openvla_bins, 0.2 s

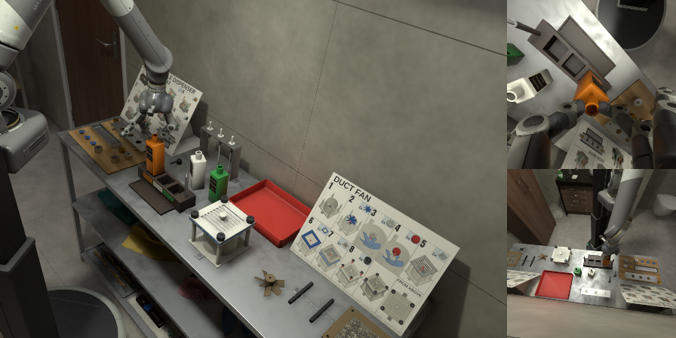R -351 -124 1427, -17 80 58, -98 -18 -5, 17, tips 0 -21 175, 30 105 172, 0 19 177, -30 99 175. Base. Camera 978, 13 -81 -57

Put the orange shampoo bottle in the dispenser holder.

126 139 135 128 128 128 3 128 128 128 128 128 128 128 128 128 128 128 128 128 128 128
